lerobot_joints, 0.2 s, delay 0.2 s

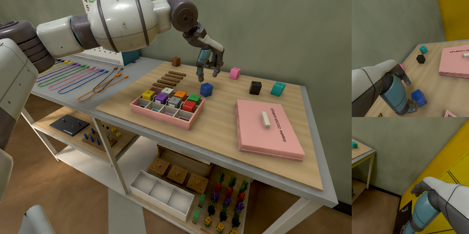R joints 43 98 18 109 93 -76 22, 635 -538 247, 0 0 -100, 100 0 0, 119, tips 21 -14 152, 30 130 154, 6 130 155. L joints 134 67 -87 103 82 -62 21, 800 347 101, 3 -1 -100, -95 31 -3, 31, tips 22 -22 153, 22 -94 155, 9 -54 93. Torso joints 268. Base. Head 40 39. Camera 247 55 378, 59 50 -63, 64 -77 0
{"right_j1.pos": 43.4, "right_j2.pos": 98.1, "right_j3.pos": 17.9, "right_j4.pos": 108.6, "right_j5.pos": 92.7, "right_j6.pos": -75.9, "right_j7.pos": 21.5, "right_grip.pos": 100, "right_thumb_x.pos": 21.3, "right_thumb_y.pos": -13.6, "right_thumb_z.pos": 151.9, "right_index_x.pos": 30.0, "right_index_y.pos": 129.6, "right_index_z.pos": 153.6, "right_middle_x.pos": 5.7, "right_middle_y.pos": 130.3, "right_middle_z.pos": 154.5, "left_j1.pos": 133.6, "left_j2.pos": 67.1, "left_j3.pos": -87.2, "left_j4.pos": 103.5, "left_j5.pos": 81.7, "left_j6.pos": -61.6, "left_j7.pos": 21.2, "left_grip.pos": 26, "left_thumb_x.pos": 21.6, "left_thumb_y.pos": -22.1, "left_thumb_z.pos": 153.3, "left_index_x.pos": 21.6, "left_index_y.pos": -93.6, "left_index_z.pos": 154.8, "left_middle_x.pos": 8.7, "left_middle_y.pos": -54.2, "left_middle_z.pos": 92.6, "t1.pos": 268.3, "forward.pos": 0.0, "left.pos": 0.0, "turn_left.pos": 0.0, "pan.pos": 40.0, "tilt.pos": 39.0}

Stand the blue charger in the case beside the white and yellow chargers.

{"right_j1.pos": 43.3, "right_j2.pos": 97.9, "right_j3.pos": 17.8, "right_j4.pos": 108.7, "right_j5.pos": 92.5, "right_j6.pos": -75.8, "right_j7.pos": 21.6, "right_grip.pos": 100, "right_thumb_x.pos": 21.2, "right_thumb_y.pos": -13.5, "right_thumb_z.pos": 151.9, "right_index_x.pos": 30.0, "right_index_y.pos": 129.5, "right_index_z.pos": 153.6, "right_middle_x.pos": 5.7, "right_middle_y.pos": 130.2, "right_middle_z.pos": 154.5, "left_j1.pos": 133.2, "left_j2.pos": 67.2, "left_j3.pos": -87.6, "left_j4.pos": 103.6, "left_j5.pos": 81.2, "left_j6.pos": -60.9, "left_j7.pos": 21.2, "left_grip.pos": 27, "left_thumb_x.pos": 21.9, "left_thumb_y.pos": -22.5, "left_thumb_z.pos": 153.3, "left_index_x.pos": 21.6, "left_index_y.pos": -93.5, "left_index_z.pos": 154.8, "left_middle_x.pos": 8.6, "left_middle_y.pos": -54.5, "left_middle_z.pos": 92.5, "t1.pos": 270.3, "forward.pos": -0.1, "left.pos": 0.1, "turn_left.pos": 0.0, "pan.pos": 39.9, "tilt.pos": 39.1}
